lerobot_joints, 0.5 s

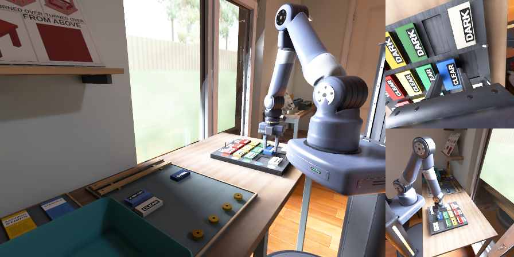R joints 80 46 119 0 15 55, 114 -295 53, 0 0 -100, -71 71 0, 39. Torso joints 578. Base. Camera 603 598 395, -12 -96 -24, -99 13 -1
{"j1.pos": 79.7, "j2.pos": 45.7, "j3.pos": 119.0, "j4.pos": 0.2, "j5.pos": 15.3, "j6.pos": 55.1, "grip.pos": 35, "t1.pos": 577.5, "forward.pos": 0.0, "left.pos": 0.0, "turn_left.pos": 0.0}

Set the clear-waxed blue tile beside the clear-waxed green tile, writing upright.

{"j1.pos": 79.4, "j2.pos": 45.9, "j3.pos": 118.8, "j4.pos": 0.2, "j5.pos": 15.3, "j6.pos": 55.3, "grip.pos": 27, "t1.pos": 577.5, "forward.pos": 0.1, "left.pos": 0.0, "turn_left.pos": 0.0}
